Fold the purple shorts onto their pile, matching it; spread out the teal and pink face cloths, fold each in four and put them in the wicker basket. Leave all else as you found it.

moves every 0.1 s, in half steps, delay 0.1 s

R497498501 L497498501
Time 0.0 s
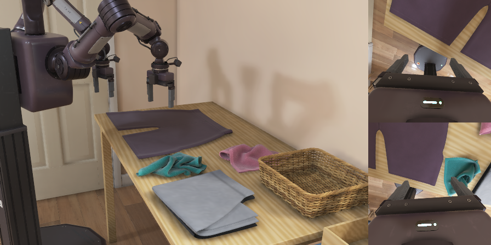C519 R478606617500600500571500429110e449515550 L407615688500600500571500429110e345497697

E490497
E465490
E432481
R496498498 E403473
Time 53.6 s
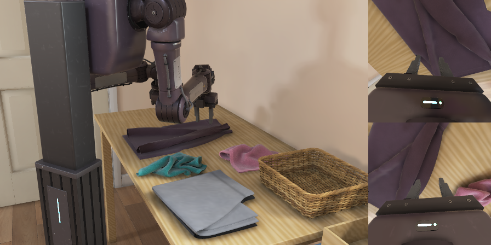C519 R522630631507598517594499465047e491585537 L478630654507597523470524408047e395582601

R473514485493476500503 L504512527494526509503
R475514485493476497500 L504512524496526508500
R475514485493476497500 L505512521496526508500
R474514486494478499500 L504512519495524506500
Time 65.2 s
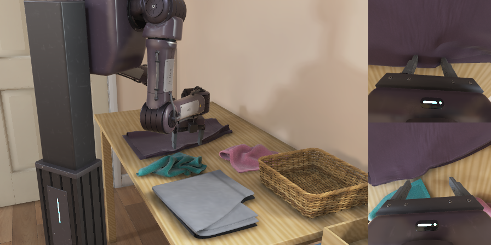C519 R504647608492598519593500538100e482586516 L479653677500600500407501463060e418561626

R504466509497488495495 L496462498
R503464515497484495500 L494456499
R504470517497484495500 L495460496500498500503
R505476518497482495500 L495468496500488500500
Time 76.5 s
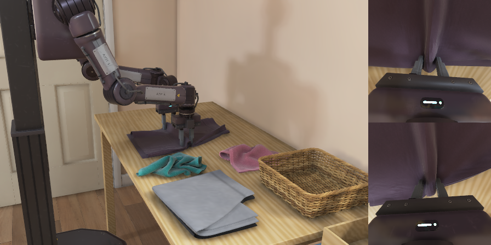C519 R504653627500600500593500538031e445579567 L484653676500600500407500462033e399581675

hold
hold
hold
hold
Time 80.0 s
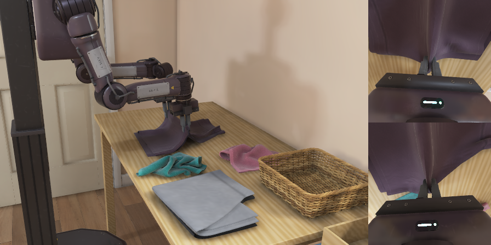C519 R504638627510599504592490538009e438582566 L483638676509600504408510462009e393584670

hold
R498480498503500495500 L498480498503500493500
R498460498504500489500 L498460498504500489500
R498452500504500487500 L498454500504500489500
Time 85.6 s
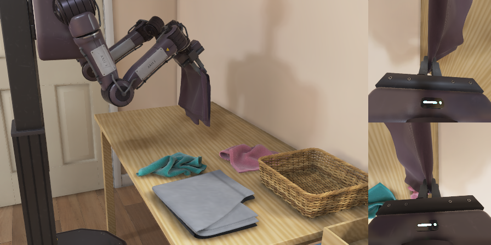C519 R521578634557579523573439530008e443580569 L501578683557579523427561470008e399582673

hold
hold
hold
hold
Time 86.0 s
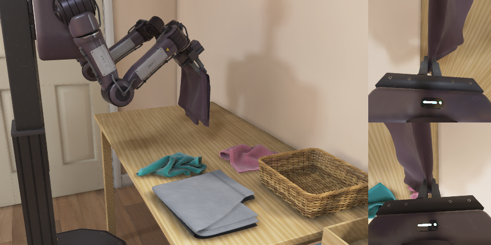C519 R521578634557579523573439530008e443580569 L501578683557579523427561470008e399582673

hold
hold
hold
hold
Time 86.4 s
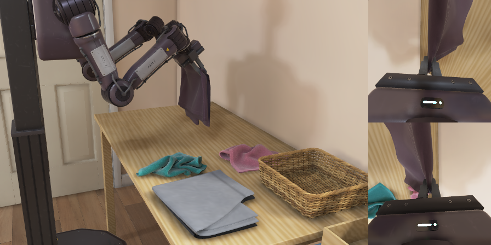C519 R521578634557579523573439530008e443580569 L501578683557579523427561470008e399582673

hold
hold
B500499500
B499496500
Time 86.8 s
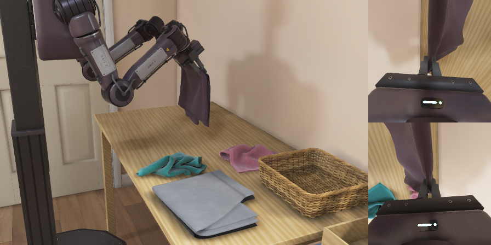C519 R521578634557579523573439530008e443580569 L501578683557579523427561470008e399582673

B498491501
B498485502
B497479502
B495473503
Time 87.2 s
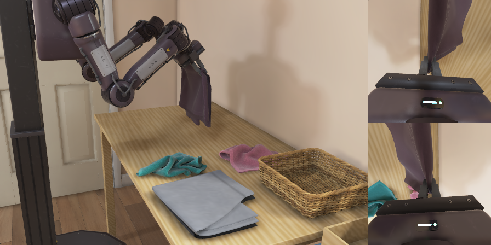C519 R521578630557579523573438530008e444580565 L501578680557579523427561470008e399582670

B494467503
B494461504
B493457504
B492452505
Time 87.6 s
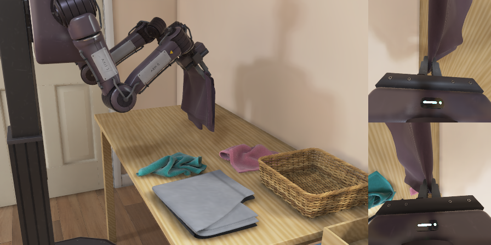C519 R524578616557579524573438531008e447580552 L504578665557579524427561469008e402582656

B491448506
B491445506
B490442506
B489439506
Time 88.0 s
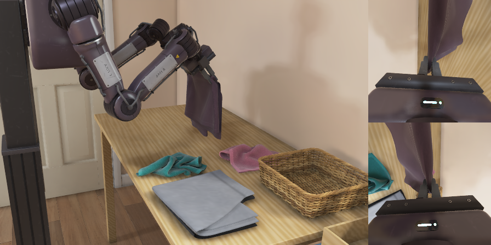C519 R529578598556579525572439532008e453580531 L507578647556579524428561468008e406582634

B489436507
B489435507
B489434507
B489433506
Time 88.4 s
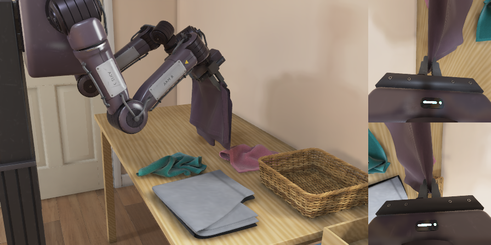C519 R535578570556579526571439534008e460580504 L513578618556579526428561466008e411582606

B489434506
B489435507
B490436507
B490438507
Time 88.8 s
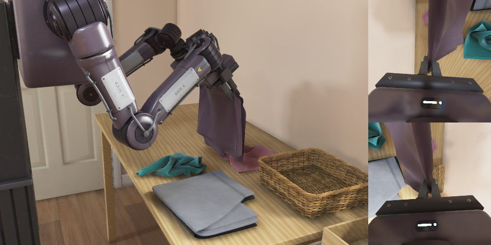C519 R543578543555579527571439535008e468580477 L519578591555579527429561465008e417582578

B490440506
B490444506
B491447505
B492451505
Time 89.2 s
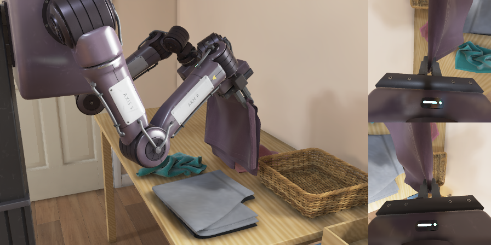C519 R549578521554579529570439536008e477580452 L525578568554579528430561464008e423582552

B493455505
B493461504
B494466503
B495471503
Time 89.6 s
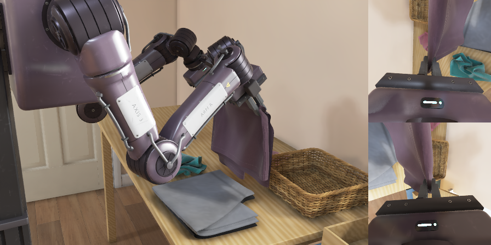C519 R555578504554579529570439537008e483580433 L529578551554579529430561463008e428581533

B496477503
B497483502
B498489501
hold
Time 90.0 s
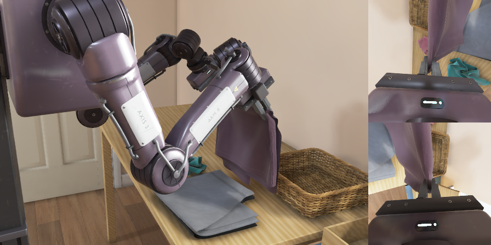C519 R557578496554579530569438538008e487580423 L531578543554579529431561462008e431582522

hold
hold
hold
hold
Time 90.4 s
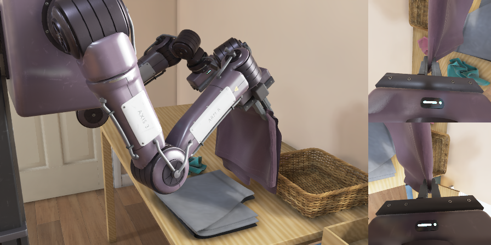C519 R557578496554579529569439538008e487580422 L531578543554579529431561462008e431582521

hold
hold
hold
hold
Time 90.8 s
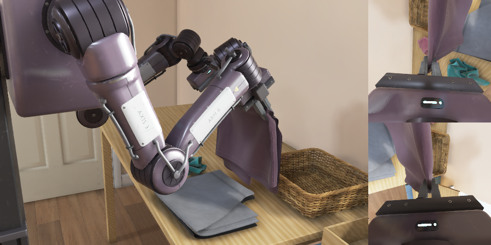C519 R557578495554579530569438538008e487580422 L531578542554579529431561462008e431582521

E505500
E526500
E557500
E586500
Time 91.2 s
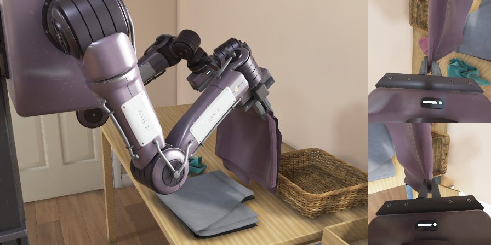C519 R557578496554579530569439538008e487580422 L531578543554579529431561462008e431582521

E600500
E594500
E567500
hold
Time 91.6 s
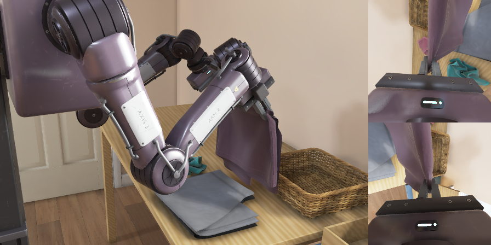C519 R557578496554579530569439538008e487580422 L531578543554579529431561462008e431582521

hold
hold
hold
hold
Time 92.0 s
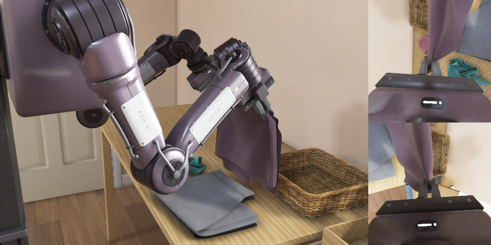C519 R557578496554579530569439538008e487580422 L531578543554579529431561462008e431582521

hold
hold
hold
hold
hold
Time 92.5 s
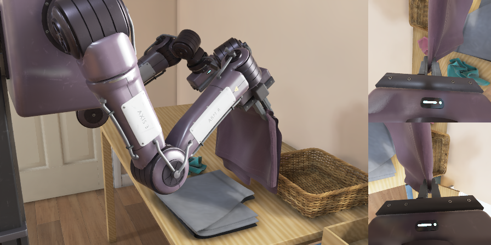C519 R557578496554579530569439538008e487580422 L531578543554579529431561462008e431582521

hold
R516498513 L513498514
R533498528 L528498528
R536500530500498500500 L532500530500498500500
R527502526 L525500525
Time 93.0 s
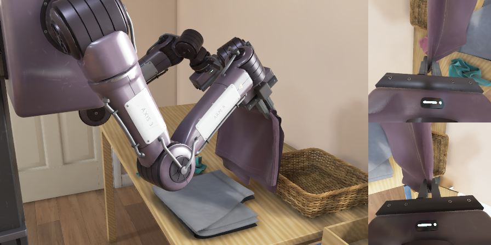C519 R560578499554579530569438538008e492578423 L534578546554579529431561462008e434580524

R518500518 L516500517501498498500
R511498513501498498500 L508498511
R507500508 L503500506501498498500
R504506502 L503504504
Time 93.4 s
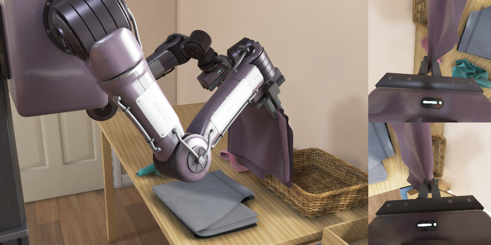C519 R566579504553579530569439539008e498575423 L539579550553579530431561461008e436578529

R496514498 L496516498
R489524494 L488526493
R481534490 L481532490
R476536485 L475536487
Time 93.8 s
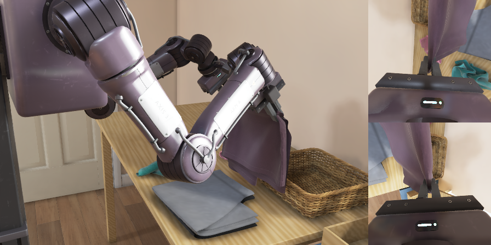C519 R566583504553579530569438539008e500575419 L539583550553579530432561461008e433578532

R474534484 L473534486
R474528484501498498500 L473528486501500498500
R473524483 L472524485
R469524481501500498500 L469522481501500498500
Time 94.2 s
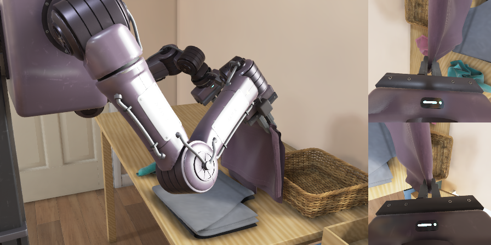C519 R561591501554578531568438539008e500575409 L534591547554579531432562461008e424578538

R469524481 L469522481
R469524481501500498500 L468524483501500498500
R469524481 L468526483
R469528481501500498500 L469528481501500498500
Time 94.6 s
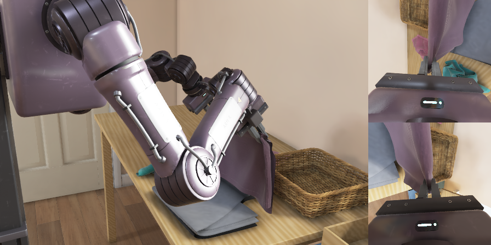C519 R554596497555578532567437539008e500575400 L528596544555578531432563461008e415577544

R469530481 L471530482502500496500
R471532482502500496500 L470530484
R468534483 L468532483501500498500
R469534481 L470534480501500498500
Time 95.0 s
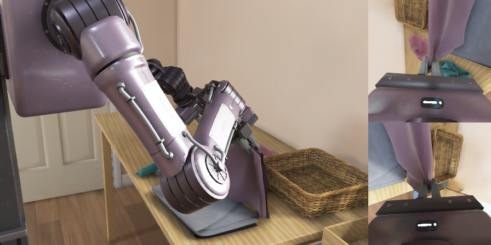C519 R548603494556576532566436538008e504570389 L521603540556577532433564462008e408571554

R469534481501500498500 L469534481502500496500
R469532481 L469534481
R469532481501500498500 L468534483501500498500
R469534481502500496500 L469532481501500498500
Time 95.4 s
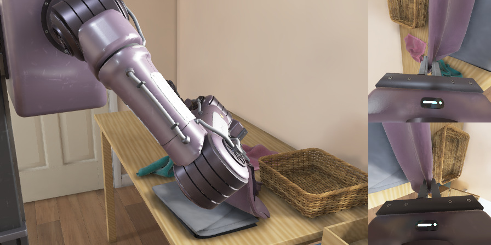C519 R542610490557576532566435538008e509563382 L515610537557576533434566462008e406561564

R471532482 L469530481
R471530482501498498500 L471530482501500498500
R468530483501498498500 L471530482502500496500
R470530484502500496500 L470530484502500496500
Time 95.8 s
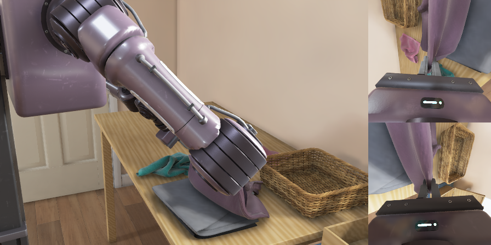C519 R535619486558574533564433537008e515556381 L508618532558575533435566463008e408555569

R470530484502500496500 L468528483502500496500
R470528484502500496500 L469528481502500496500
R471528482502500496500 L471528482503500495500
R471526482502500496500 L471528482
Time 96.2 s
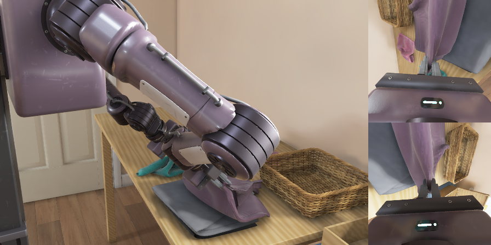C519 R529625483560572535563431536008e520551385 L502625529560573534437569464008e415551571

R471526482502500496500 L470526484504500497500
R473526483502500496500 L470526484504500497500
R473526483502500496500 L473524483502498496500
R472524485502500496500 L473524483502498496500
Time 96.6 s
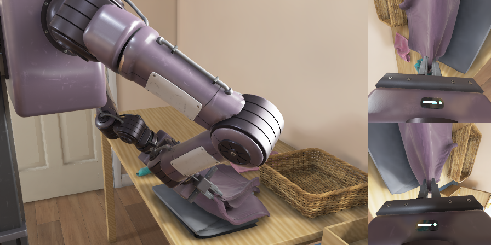C519 R523631479561570536561429535008e523550392 L496631526562571535439571465008e423552570

R472524485503502495500 L472522485503500495500e520520479
R473524483e491522534 L472522485e503528477
R474522484500500496500e483530516 L473522483502500496500e491536475
R474520484500500496500e478532511 L474520484502500496500e486534475
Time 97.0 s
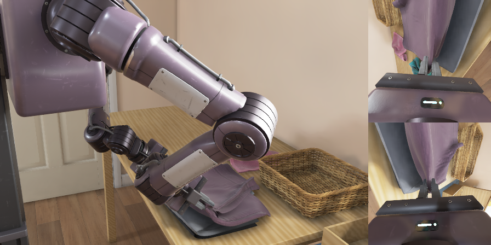C519 R517637476563568537559427534008e523552401 L490637522563568536441573466008e427556565

R482510491 L482512491e490520485
R493502496
hold
hold
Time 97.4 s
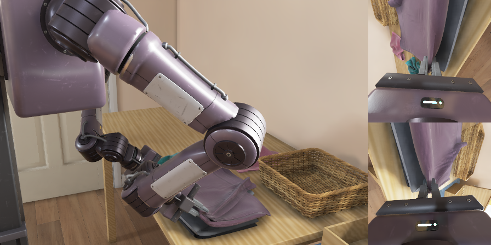C519 R514640474565567537558426534008e521557403 L487640520564567537442574467008e425561562

hold
hold
R496500498
R496500500
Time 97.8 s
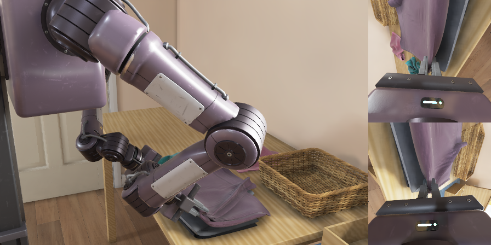C519 R514640474565567537558426534008e521557403 L487640521564567537442574467008e425561562

hold
hold
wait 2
R495500497 L495500497
R491502495e491508491 L492502494e490510493
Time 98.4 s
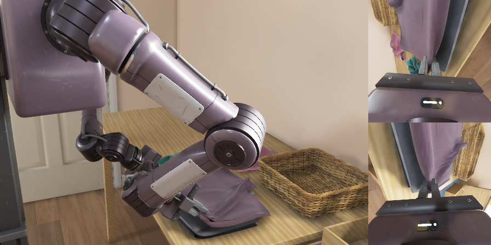C519 R514640474565567537558426534008e521557403 L487640521564567537442574467008e425561562

R489502494e487512486 L490502493e484514492
R490500493e490510488 L489500494e486510493
R494500495 L491500495e491506495
hold
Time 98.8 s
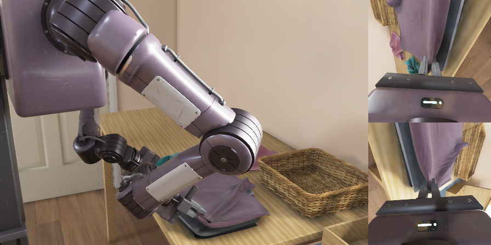C519 R512641474565567537558426534008e519559402 L486640520564567537442574467008e423563561

hold
hold
L498498499
R496498498500500500524 L498498499500500500524
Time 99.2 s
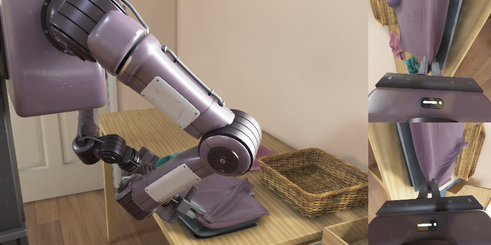C519 R512641473565567537558426534008e518559402 L485641520564567537442574467008e422564560

hold
hold
hold
hold
hold
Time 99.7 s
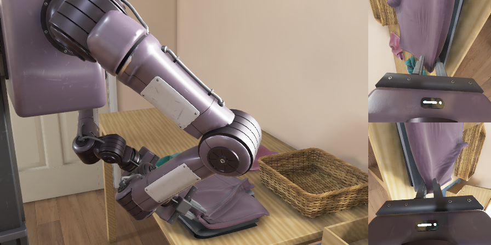C519 R512641473565567537558426534022e518559402 L485641520564567537442574467032e422563560

hold
R493496496 L493498496
R488494493499500502500e493506487 L487496491499500502500e486506497
R481492490e486512479 L480490487e476512494
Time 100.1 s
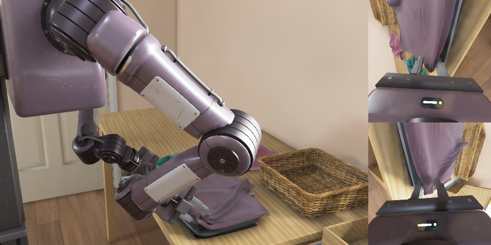C519 R512641473565567537558426534032e518559402 L485641519564567537442574467032e422564560

R474490484499500502500e484514483 L475488487499500502500e471514491
R473486486499500502500e484514483 L474486484498500504500e469514490
R475484487498500504500e483514480 L476486485498500504500e468512492
R480482487496500507500e487508473 L479482489497500505500e468506497
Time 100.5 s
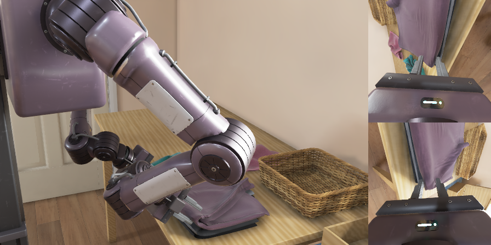C519 R507639471563569536559427535032e515563399 L480638517563569536440572466032e416566559

R483478489495500509503e490502468 L482478491495500509503e468500501
R486474493494500511500e491498466 L487474491493500512500e469496504
R488472493493500512500e493496467 L490472493493500512500e471496503
R495468497493500512500e502488467 L496468495492500511500e475494505
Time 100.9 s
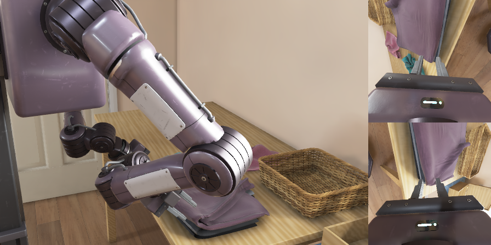C519 R503634468558574533564433537034e512563392 L477634515558575533435567463032e408567559

R502466501493500512500e505480464 L502466501493500512500e477492508
R508464506493500512500e494482452 L509464505493500512500
R511462508493500512500e471494435 L512464507492500511500
R515464510493500512500e450508433 L518464509493498510500
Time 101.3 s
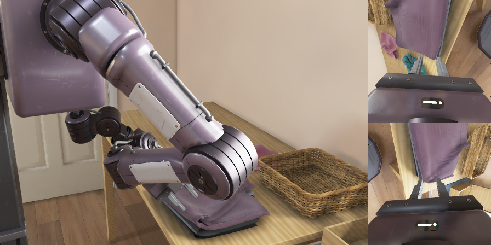C519 R504627469550581529571442540035e512560383 L477627515550582529429558460035e404565560

R517466511494500511500 L516466508494500511500
R515472506496500507500 L514472507495500509500
R507484499 L504484505
R502494501500500500500
